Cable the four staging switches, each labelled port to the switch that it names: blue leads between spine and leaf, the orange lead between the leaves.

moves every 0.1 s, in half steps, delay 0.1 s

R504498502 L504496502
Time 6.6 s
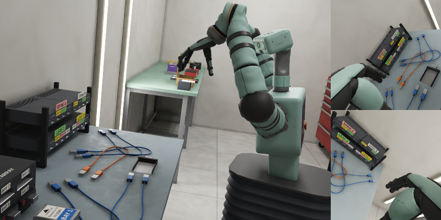C514 R540541640500600500408500540081t513490603i518589604m503590605e604508692 L529537540500600500592500460081t513510603i518411604m503410605e567549486

Rm500499500
Ri498500500m500484499
Ri496500500m500463488
Ri496500500m501452468
Ri497500500m502462462
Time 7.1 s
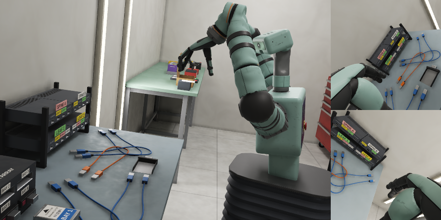C514 R540541640500600500408500540074t513490603i515589604m503564600e604508692 L529537540500600500592500460081t513510603i518411604m503410605e567549486

Rm502482471
hold
Rm500498494
Rm500500496
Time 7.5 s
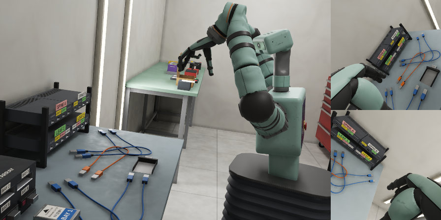C514 R540541640500600500408500540061t513490603i513589604m505537566e604508692 L529537540500600500592500460081t513510603i518411604m503410605e567549486

Rm500500497 B502503502
B505512508
B510524516
B515535523
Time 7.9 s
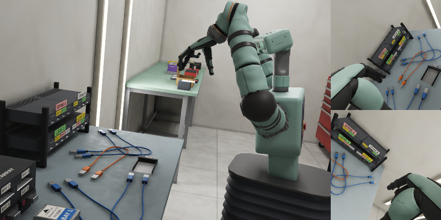C514 R538541637500600499408500538061t513489603i513589604m505537563e601508690 L528536538500600499592500462081t513510603i518411604m503410605e566549484

B520544529
B522551534
B523555537
B524557538
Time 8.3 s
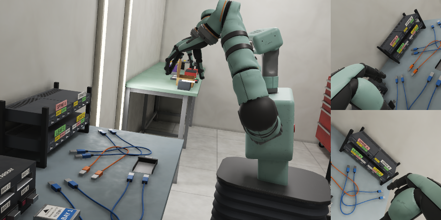C514 R520541615500600500405500531061t513489603i513589604m505537563e579508672 L518537515500600500595500469081t513510603i518411604m503410605e562549464

B524555537
B522552535
B519545530
B515536524
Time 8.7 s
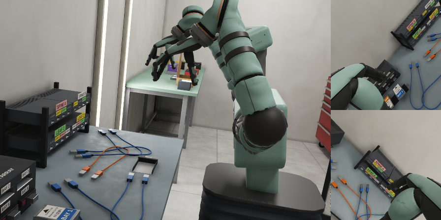C514 R498541579500600500402500519061t513489603i513589604m505537563e553508647 L509538479500600500598500481081t513510603i518411604m503410605e559549439

B511526518
B507515510
hold
hold
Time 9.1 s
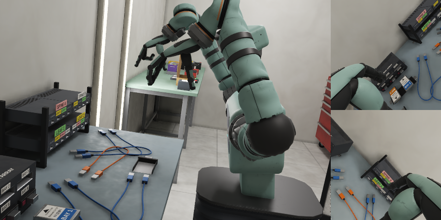C514 R492541565500600500401500514061t513489603i513589604m505537563e541508634 L507538466500600500599500486081t513510603i518411604m503410605e558549426

hold
hold
hold
hold
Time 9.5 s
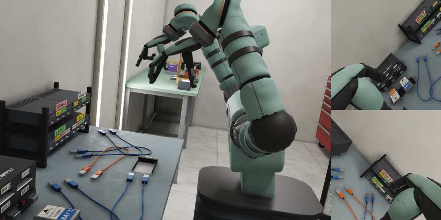C514 R492541567500600500401500514061t513489603i513589604m505537563e540508634 L508537468500600500599500486081t513510603i518411604m503410605e559549426

hold
hold
hold
hold
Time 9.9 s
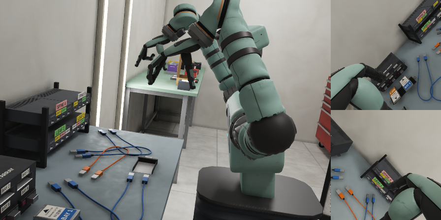C514 R492541566500600500401500514061t513489603i513589604m505537563e540508634 L508537467500600500599500486081t513510603i518411604m503410605e559549425

R502502501 L502500501
R498514499e496512498 L498512499e498514499
R497528501e494528499 L497528501501500498500e497528501
R498542504501500498500e488542502 L497542503e502540501
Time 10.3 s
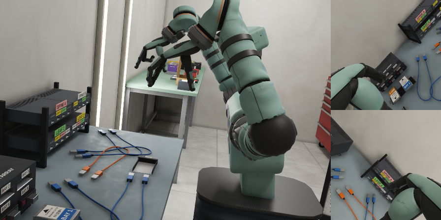C514 R492542566500600500401500514061t513489603i513589604m505537563e540509634 L507539467500600500599500486081t513510603i518411604m503410605e559550425

R498550506e488546503 L498550504e512542498
R500550504498500499500e487546505 L501548503e518540499
R504540502e488544503 L504540502e514536502
R506536501e487542501 L504538502500500500500e510536502
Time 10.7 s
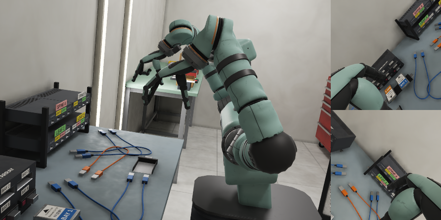C514 R491555567501600500401502514061t513489603i513589604m505537563e537518635 L506551468501600500599499486081t513510603i518411604m503410605e561559425

R504534502e487542501 L495542502499500497500e498536504
R504534502e489542500 L483548504500500496500e485540504
R504536502e489544500 L475556507499500493500e474546504
R504532502e489542500 L473558508499500493500e470548504
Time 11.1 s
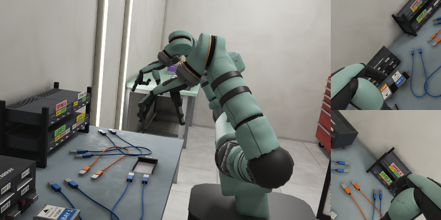C514 R491564567501600500401501514061t513489603i513589604m505537563e535528635 L503563468504600500599496486081t513510603i518411604m503410605e561568426

R508522501e494538499 L478548506498500495500e469544506
R513508501501500503500e499528497 L489526504499500497500e473534506
R513496501e502512496 L501506503
Re501500498
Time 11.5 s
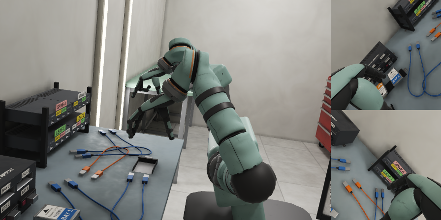C514 R492569566500600500401500514061t513489603i513589604m505537563e534536635 L499572469508600499599492486081t513510603i518411604m503410605e555577427

hold
hold
hold
hold
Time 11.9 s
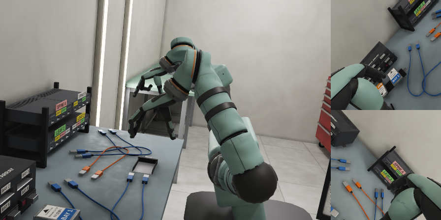C514 R493568566500600500401500514061t513489603i513589604m505537563e534536635 L499572468507600499599493486081t513510603i518411604m503410605e555577427

R501502498496500498500
R505506489492498494500e490506502
R509512480483494488500e487510505
R512518472476492485500e483514510
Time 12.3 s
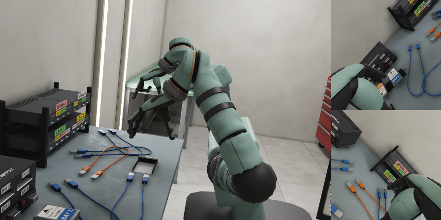C514 R493569564504600496401504513061t513489603i513589604m505537563e534536635 L499572469507600499599493486081t513510603i518411604m503410605e555577427

R514520463468492479500e480518511
R521518452457494473500e475522513
R527512442450496465500e471526516
R535500435442498457500e469530517
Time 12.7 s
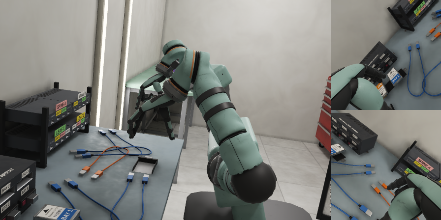C514 R497574554522593469403524504061t513489603i513589604m505537563e530540638 L499572469507600499599493486081t513510603i518411604m503410605e555577427

R538486432433502449500e467536521
R538466434424510439500e465542526
R530440441418518427500e466546529
R513416451414524417500e468548529
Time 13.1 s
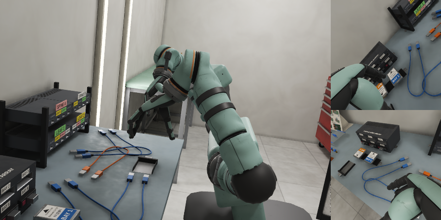C514 R505568537550550429421559486061t513489603i513589604m505537563e523547641 L499572468507600499599493486081t513510603i518411604m503410605e555577427

R488400468413530405500e466554529
R455390493413536394500e469558532
R417394521415542385500e470562533
R380414550417546375500e473564532
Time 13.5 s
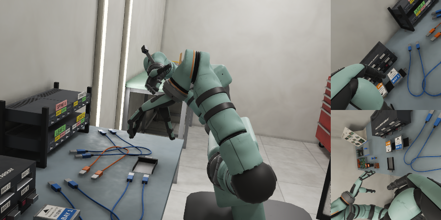C514 R499543531532461413469582452061t513489603i513589604m505537563e517557647 L499572468507600499599493486081t513510603i518411604m503410605e555577427

R353450578420550369500
R339496600423552366500
R344536613427550366500e486564531
R369562615433548373500e493550525
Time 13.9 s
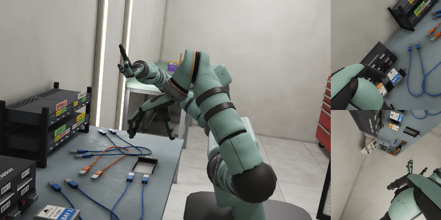C514 R463535550442432455512547413061t513489603i513589604m505537563e513569655 L499572469507600499599493486081t513510603i518411604m503410605e555577427

R408564606438544381500e498530521
R449552591440538391500e510510513
R481544579445534400500e513498510
R505548570451534407500e509496508
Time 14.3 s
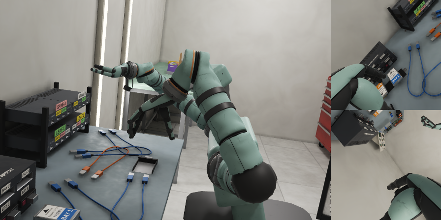C514 R443550573400496499501493400061t513489603i513589604m505537563e513576660 L499572469507600499599493486081t513510603i518411604m503410605e555577427

R519562563460534413500e509502510
R526572559468532418500e510504513
R535576555478530425500e505510509
R544570550487528433500e502512510
